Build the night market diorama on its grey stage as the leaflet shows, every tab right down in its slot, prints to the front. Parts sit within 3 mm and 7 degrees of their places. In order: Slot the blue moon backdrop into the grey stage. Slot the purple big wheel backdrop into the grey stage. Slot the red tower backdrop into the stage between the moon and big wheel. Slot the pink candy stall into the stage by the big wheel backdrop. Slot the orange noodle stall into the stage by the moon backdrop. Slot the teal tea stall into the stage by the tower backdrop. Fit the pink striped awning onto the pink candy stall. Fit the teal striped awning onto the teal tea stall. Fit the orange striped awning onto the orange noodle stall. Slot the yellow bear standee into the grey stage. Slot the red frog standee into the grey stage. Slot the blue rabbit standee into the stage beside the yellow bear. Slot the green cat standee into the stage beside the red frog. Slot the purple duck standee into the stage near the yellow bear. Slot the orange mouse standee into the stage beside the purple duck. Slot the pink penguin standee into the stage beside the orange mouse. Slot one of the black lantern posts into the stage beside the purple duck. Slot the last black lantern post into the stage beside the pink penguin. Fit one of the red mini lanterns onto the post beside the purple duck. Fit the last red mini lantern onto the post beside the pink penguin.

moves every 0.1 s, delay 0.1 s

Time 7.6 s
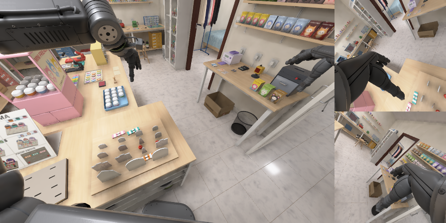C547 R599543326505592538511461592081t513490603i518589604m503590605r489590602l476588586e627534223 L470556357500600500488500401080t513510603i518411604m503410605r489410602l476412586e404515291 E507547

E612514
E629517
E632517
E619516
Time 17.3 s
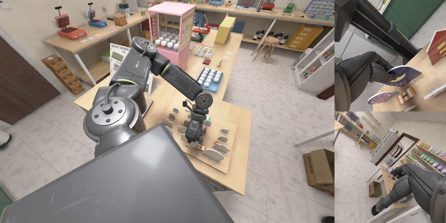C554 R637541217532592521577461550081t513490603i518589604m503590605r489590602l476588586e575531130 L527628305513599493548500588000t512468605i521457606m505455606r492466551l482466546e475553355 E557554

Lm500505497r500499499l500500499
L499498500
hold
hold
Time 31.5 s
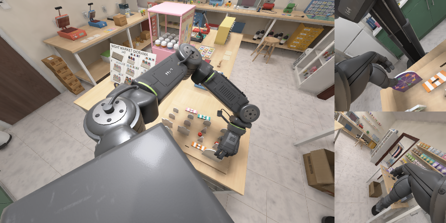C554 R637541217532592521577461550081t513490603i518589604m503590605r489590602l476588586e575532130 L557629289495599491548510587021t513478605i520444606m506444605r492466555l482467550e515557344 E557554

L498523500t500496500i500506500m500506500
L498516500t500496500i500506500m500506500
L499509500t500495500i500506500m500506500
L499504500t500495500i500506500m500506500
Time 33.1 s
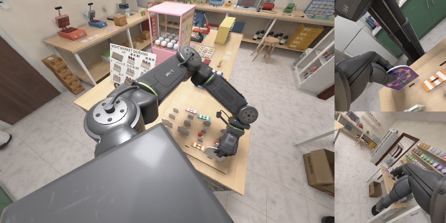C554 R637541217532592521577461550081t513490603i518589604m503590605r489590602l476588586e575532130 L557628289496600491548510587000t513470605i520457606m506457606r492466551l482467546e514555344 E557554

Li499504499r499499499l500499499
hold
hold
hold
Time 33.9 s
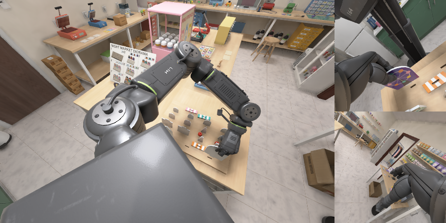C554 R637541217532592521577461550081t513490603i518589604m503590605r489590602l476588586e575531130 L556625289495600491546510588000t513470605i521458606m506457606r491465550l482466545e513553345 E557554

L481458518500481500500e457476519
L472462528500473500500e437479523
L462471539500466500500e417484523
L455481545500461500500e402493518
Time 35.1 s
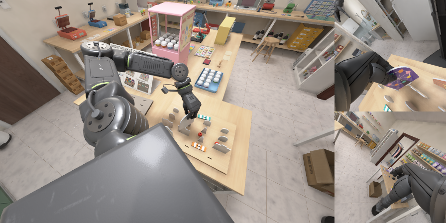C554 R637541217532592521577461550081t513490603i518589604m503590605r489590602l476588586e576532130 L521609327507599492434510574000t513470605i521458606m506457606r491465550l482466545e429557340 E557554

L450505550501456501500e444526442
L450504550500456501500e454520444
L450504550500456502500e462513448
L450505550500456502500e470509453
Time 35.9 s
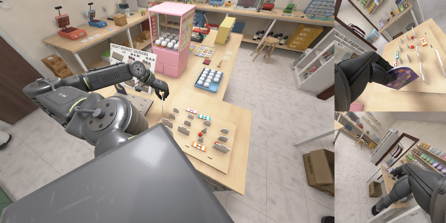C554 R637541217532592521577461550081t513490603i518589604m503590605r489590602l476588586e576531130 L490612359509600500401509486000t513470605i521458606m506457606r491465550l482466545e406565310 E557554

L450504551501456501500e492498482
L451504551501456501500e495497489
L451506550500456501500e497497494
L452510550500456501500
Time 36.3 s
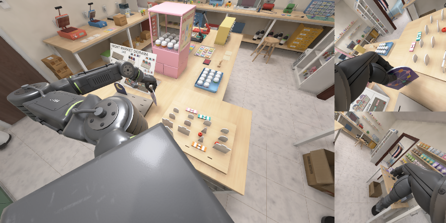C554 R637541217532592521577461550081t513490603i518589604m503590605r489590602l476588586e576531130 L475614376508600504420509441000t513470605i521458606m506457606r491465550l482466545e404564305 E557554

L455520547501458501500e503506505
L460530542501462501500e506514508
L470535531501471501500
L481534520501480501500
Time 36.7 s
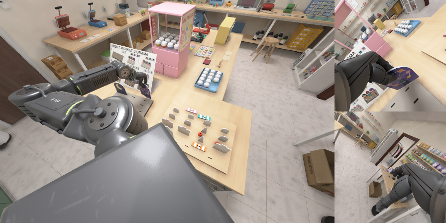C554 R637541217532592521577461550081t513490603i518589604m503590605r489590602l476588586e576531130 L460621390505600506454508412000t513470605i521458606m506457606r491465550l482466545e405567307 E557554

L490528510501488502500
L495521505
L498513502501497501500
hold
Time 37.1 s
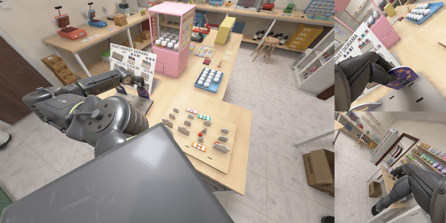C554 R637541217532592521577461550081t513490603i518589604m503590605r489590602l476588586e576531130 L457630394503600507466508406000t513470605i521458606m506457606r491465550l482466545e407570308 E557554

hold
hold
hold
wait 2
L500500499
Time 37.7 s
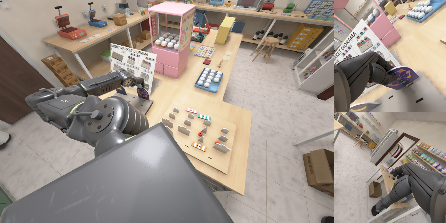C554 R637541217532592521577461550081t513490603i518589604m503590605r489590602l476588586e576531130 L457631394503600507467508406000t513470605i521458606m506457606r491465550l482466545e407571309 E557554

L501499499
hold
hold
L500499499
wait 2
L499502499500499500500
L499505500
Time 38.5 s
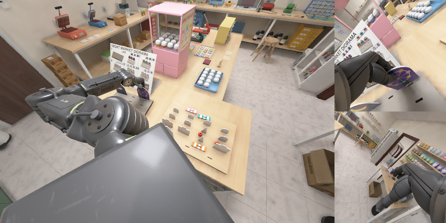C554 R637541217532592521577461550081t513490603i518589604m503590605r489590602l476588586e576531130 L457631394503600508467508406000t513470605i521458606m506457606r491465550l482466545e407571309 E557554

L499507500500498499500
L500508500
L500508499
L499507499500500500500
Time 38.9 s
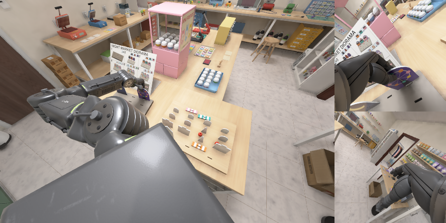C554 R637541217532592521577461550081t513490603i518589604m503590605r489590602l476588586e576531130 L457633394504600507469508405000t513470605i521458606m506457606r491465550l482466545e408572309 E557554

L499507499
L500506499
L500505500
L500504500
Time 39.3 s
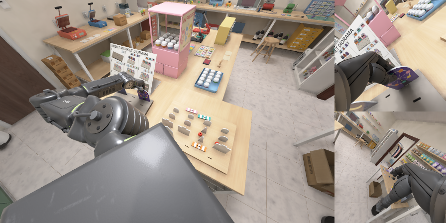C554 R637541217532592521577461550081t513490603i518589604m503590605r489590602l476588586e576531130 L457636394504600507469508405000t513470605i521458606m506457606r491465550l482466545e408573309 E557554

hold
hold
hold
hold
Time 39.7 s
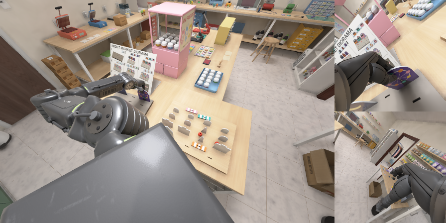C554 R637541217532592521577461550081t513490603i518589604m503590605r489590602l476588586e576531130 L457636394504600508468508405000t513470605i520458606m506457606r491465550l482466545e408573310 E557554

Lt501495499i499501499m500502499
L500500499t500501500i500499500m500501500
Lm500499500
L500499499t500501500i500498501m500498500e500503498
L500498500t500501500i501494502m500497500
L500496500t500502500i501493502m500496500
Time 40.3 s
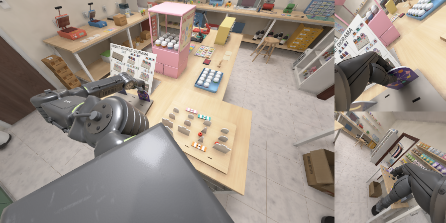C554 R637541217532592521577461550081t513490603i518589604m503590605r489590602l476588586e576531130 L457636394504600507469508405004t513472605i520457606m506455606r491465550l482466545e408573309 E557554

L499488500t500507500i500487500m500490500r500500502l500500501
L499479499t500512499i500486499m500486499r500501504
L500470497500503501500t500510499i499487499m499487500
L502467495500508501500t500504500i500492499r500500504l500500501e494483497
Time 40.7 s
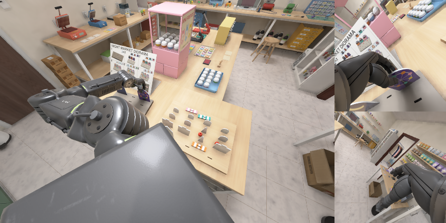C554 R637541217532592521577461550081t513490603i518589604m503590605r489590602l476588586e576531130 L457631394503600507468508406027t513482604i520442606m506442605r491466553l482466546e407571308 E557554

L506470489499516502500i500497499r500500502l500500501e494481497
L510477483499524503500l500500501
L514485476499532504500t500499500r500500501l500500501
L517491471500537504500l500500501e496484497
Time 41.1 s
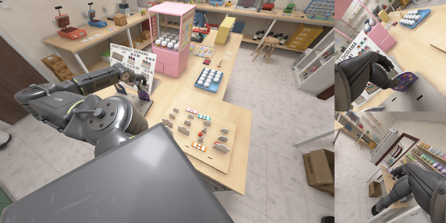C554 R637541217532592521577461550081t513490603i518589604m503590605r489590602l476588586e576531130 L460623389502600506447506415031t513482605i520439605m505439605r491466555l482466547e405564307 E557554

L518495468500540504500l500500501e498491498
L518497467500541504500l500500501e499498498
L519498467501542505500l500500501e500500500
L519497467501543504500e501504501
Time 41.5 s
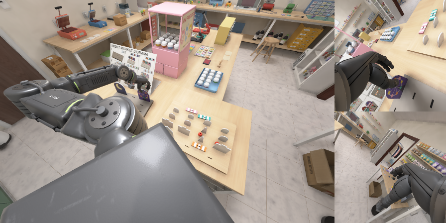C554 R637541217532592521577461550081t513490603i518589604m503590605r489590602l476588586e576531130 L465621379498600506415502447030t513482605i520439605m505439605r491466556l481466548e404562306 E557554

L519497466502543504500l501501502e502504503
L519497466502543504500e502504504
L519498466503542504500e503504506
L518498466503542503500
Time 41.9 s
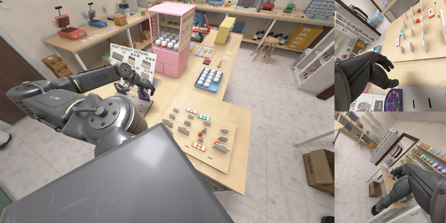C554 R637541217532592521577461550081t513490603i518589604m503590605r489590602l476588586e576531130 L472621368497599510400498491030t513482605i520439605m505439605r491466556l482467550e405563307 E557554

L518498466503542503500
L518498466504542502500
L518498466504543502500
L517498466504543502500
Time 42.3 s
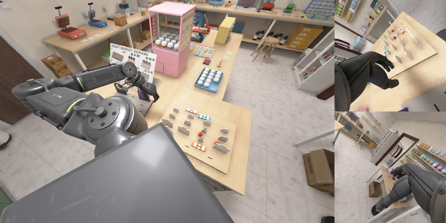C554 R637541217532592521577461550081t513490603i518589604m503590605r489590602l476588586e576531130 L478620358500599516407494537030t513482605i520439605m505439605r491466556l482467550e406563310 E557554

L517497467505542501500
L517498467505542500500e509489519
L517498467505542500500e509482521
L517498466504542499500e512480524
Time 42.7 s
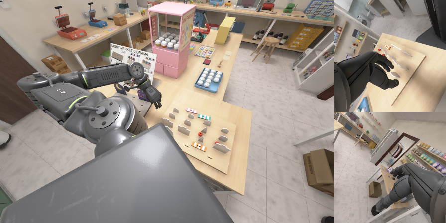C554 R637541217532592521577461550081t513490603i518589604m503590605r489590602l476588586e576531130 L483619349507598520430490571030t513482605i520439605m505439605r491466556l482467550e408561314 E557554

L517498466504542499500e514477526
L517498467504542498500e516481526
L516498467504542498500e518484527
L516498467504542497500e520490526
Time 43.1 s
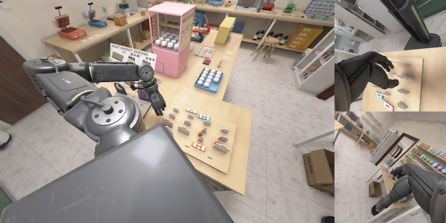C554 R637541217532592521577461550081t513490603i518589604m503590605r489590602l476588586e576531130 L489618337519596519475486596030t513482605i520439605m505439605r491466556l482467550e413553324 E557554

L516497468503542496500e521492526
Re500500500 L516498468502541496500e524494527
L516501469502540496500
L515506471502537496500
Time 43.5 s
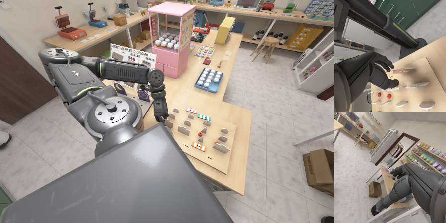C554 R637541217532592521577461550081t513490603i518589604m503590605r489590602l476588586e576531130 L495618326530595511520482596030t513482605i520439605m505439605r491466556l482467550e421551333 E557554

L511509479501529496500
L507510486500519498500
L503509492500511499500
L501507496500506499500
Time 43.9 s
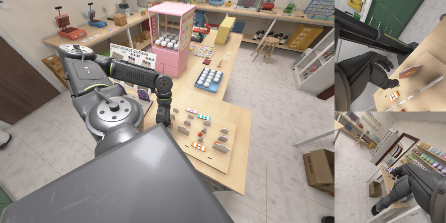C554 R637541217532592521577461550081t513490603i518589604m503590605r489590602l476588586e576531130 L499621320534594503545481587030t513482605i520439605m505439605r491466556l482467550e427552339 E557554

hold
L499502499
hold
hold
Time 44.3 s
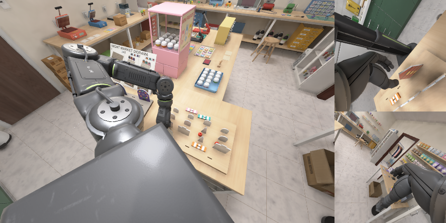C554 R637541217532592521577461550081t513490603i518589604m503590605r489590602l476588586e576531130 L499622320535594502547480586030t513482605i520439605m505439605r491466556l482467550e428552339 E557554

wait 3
L498500500
hold
hold
L499500499
hold
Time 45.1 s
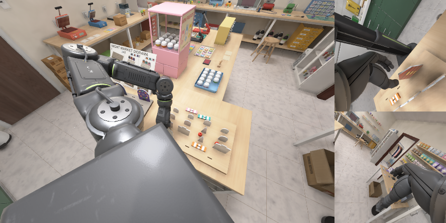C554 R637541217532592521577461550081t513490603i518589604m503590605r489590602l476588586e576531130 L499622320535594502547480586030t513482605i520439605m505439605r491466556l482467550e427552339 E557554

hold
L499504499t500494500i500504501m500505500
L499510499
L499521499t500494500i500505500m500505500
L499528500t500495500i500507500m500506500
L499530500t500495500i500507500m500505500
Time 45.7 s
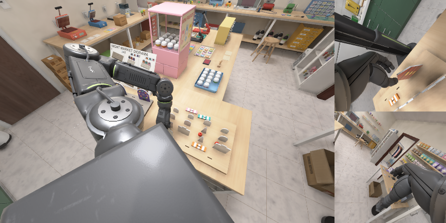C554 R637541217532592521577461550081t513490603i518589604m503590605r489590602l476588586e576531130 L499627320535594502547480586019t513476605i520444606m505444605r491466556l482467550e430552341 E557554

L499526500t500495500i500506500m500506500
L499518499t500495500i500507500m500506500
L499510499t500495500i500507500m500506500
Lt500494500i500507500m500506500
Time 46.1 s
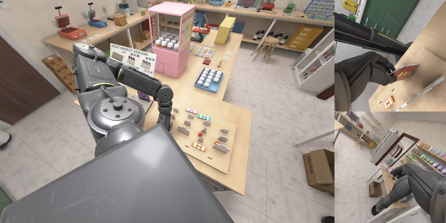C554 R637541217532592521577462550081t513490603i518589604m503590605r489590602l476588586e576531130 L499635320535594502547480586006t513470605i520452606m505451606r491466556l482467550e432554342 E557554

Lt500494499i499506499m500506499
L499499500t500495498i499504498m500501499
L499496500t500492497i498504498m500501498r500500498l500500498
L499493500
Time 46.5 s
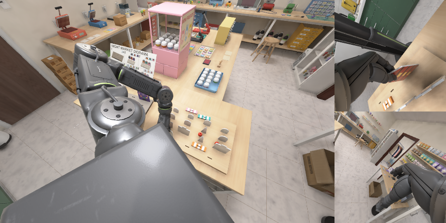C554 R637541217532592521577461550081t513490603i518589604m503590605r489590602l476588586e576531130 L499635320535594502547480586001t513469605i521455606m505455605r491466556l482467550e432554343 E557554

L499489499r500500497
L499486499t501494498l501500498
L499484499
L499483499r500500498l501500498
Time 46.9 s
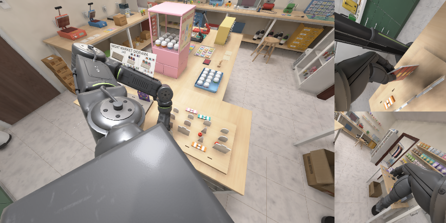C554 R637541217532592521577461550081t513490603i518589604m503590605r489590602l476588586e576531130 L498632320535594503547480586001t512468605i520455606m505454605r492466553l482467547e431553341 E557554

L499484499
L500487499
L500490499
Lm500503499r500499499l500499499
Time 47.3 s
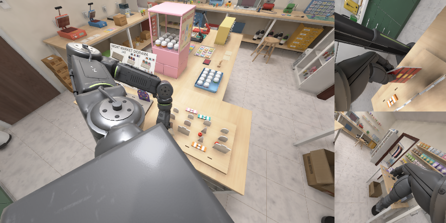C554 R637541217532592521577461550081t513490603i518589604m503590605r489590602l476588586e576531130 L498627320535594503547480586001t512468604i520455606m505454605r492466551l483467546e429552340 E557554

L499496500
hold
hold
hold
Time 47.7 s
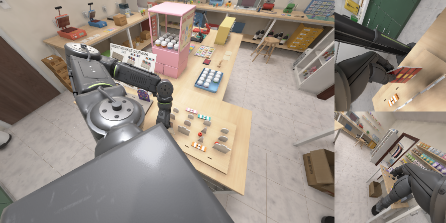C554 R637541217532592521577461550081t513490603i518589604m503590605r489590602l476588586e576531130 L499626320535594502547480586001t513468604i520455606m506454605r492466550l482466545e429552340 E557554

L498491500500497500500
L497482501500494500500
L494472505500488500500
L489467511499482500500
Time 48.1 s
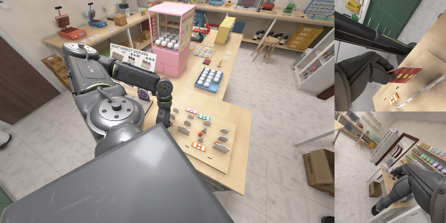C554 R637541217532592521577462550081t513490603i518589604m503590605r489590602l476588586e576531130 L498623321535594504543480588001t513468604i520455606m506454605r492466550l482466545e426551337 E557554

L482467520498474501500
L476470528498466501500e465484462
L472476534498461501500e466484459
L470482536498458500500e468487457
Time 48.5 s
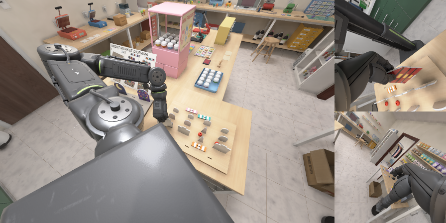C554 R637541217532592521577461550081t513490603i518589604m503590605r489590602l476588586e576531130 L493612328532594512515482597001t513468604i520455606m506454605r492466550l482466545e415546326 E557554

L469488537498457500500
L469492538498457499500
L469494538498457499500
L469494538498457499500
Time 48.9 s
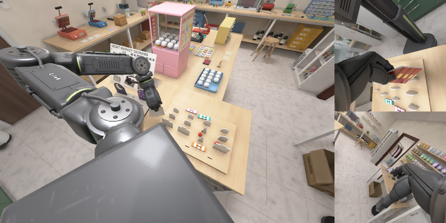C554 R637541217532592521577461550081t513490603i518589604m503590605r489590602l476588586e576532130 L483609340523594523469485594001t513468604i520455606m506454605r492466550l482466545e407544314 E557554

L469494538498457499500
L469495538499457499500
L469495538499457499500
L469495538499457499500
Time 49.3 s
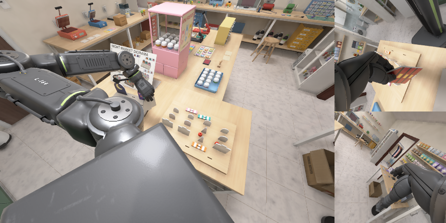C554 R637541217532592521577461550081t513490603i518589604m503590605r489590602l476588586e576532130 L473607353512595529428488569001t513468604i520455606m506454605r492466550l482466545e404542306 E557554

L469495538499458498500
L469495539500458498500
L470495539500457498500
L470494539500457498500
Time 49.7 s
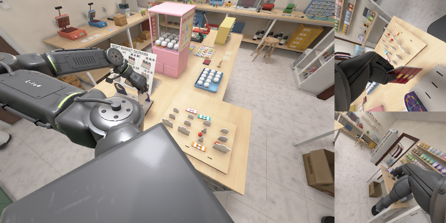C554 R637541217532592521577461550081t513490603i518589604m503590605r489590602l476588586e576532130 L462606366499595530404490528001t513468604i520455606m506454605r492466550l482466545e403540302 E557554

L470494539500457498500
L470494540501457498500
L470495540502457498500
L471496540502457498500
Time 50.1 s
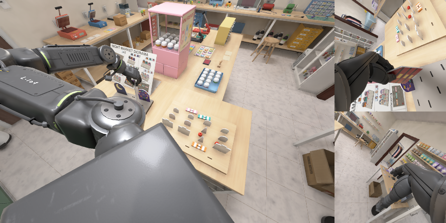C554 R637541217532592521577461550081t513490603i518589604m503590605r489590602l476588586e576532130 L452604378487596526402492480001t513468604i520455606m506454605r492466550l482466545e404534303 E557554

L471499540502458498500
L471503540502458498500
L471510539503458499500
L473518537503459499500
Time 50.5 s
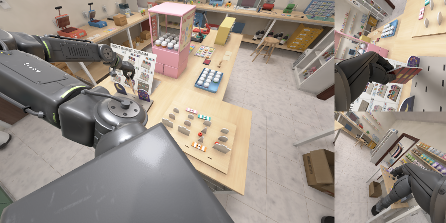C554 R637541217533592521577461550081t513490603i518589604m503590605r489590602l476588586e576532130 L442604391478596518423494437001t513468604i520455606m506454605r492466550l482466545e411523311 E557554

L480526529503467499500
L488532519502476499500e581472566
L493536512501483499500e574492559
L494539508501485499500
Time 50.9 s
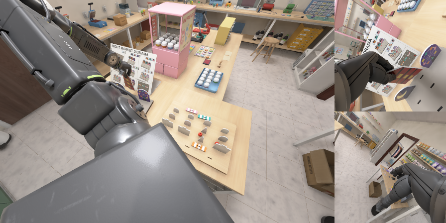C554 R637541217533592521577461550081t513490603i518589604m503590605r489590602l476588586e576531130 L435612400474596511450497413001t513468604i520455606m506454605r492466550l482466545e434512330 E557554

L495543504501485500500
L496541500501487500500
L496535497501490500500
L497524497501494500500t502494498i500504499r500499499
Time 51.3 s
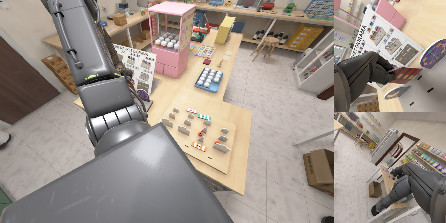C554 R637541217532592521577461550081t513490603i518589604m503590605r489590602l476588586e576531130 L434624402473596508465498407001t513468604i520455606m506454605r492466550l482466545e447519342 E557554

L498514497
L499507498
hold
hold
